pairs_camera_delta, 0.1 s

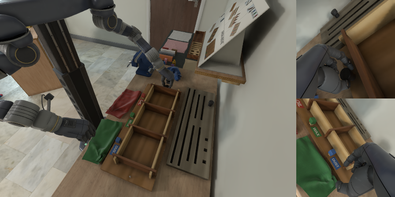R -259 157 610, 4 67 74, 99 -15 8, 22, tips 15 21 124, 15 73 126, 6 43 74, -10 41 66, -22 39 59. L 125 -80 983, -1 68 73, -94 -25 23, 7, tips 5 -31 125, 28 -60 125, 7 -44 69, -9 -41 62, -22 -41 56. Base. Camera 720, 1 -68 -74

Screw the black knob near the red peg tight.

R: position x=+0 y=+0 z=+0 grip=+1 thumb thumb_x=+0 thumb_y=+0 thumb_z=+0 index index_x=+0 index_y=+0 index_z=+0 middle middle_x=+0 middle_y=+0 middle_z=+0 ring ring_x=+0 ring_y=+0 ring_z=+0 little little_x=+0 little_y=+0 little_z=+0 | L: position x=+2 y=+1 z=+1 rotation rx=+0.0 ry=+0.2 rz=+0.0 grip=-3 thumb thumb_x=-7 thumb_y=-2 thumb_z=-1 index index_x=+4 index_y=-1 index_z=+0 middle middle_x=+0 middle_y=+0 middle_z=+0 ring ring_x=+0 ring_y=+0 ring_z=+0 little little_x=+0 little_y=+0 little_z=-1 | base forward=+0 left=+0 turn_left=+0.0
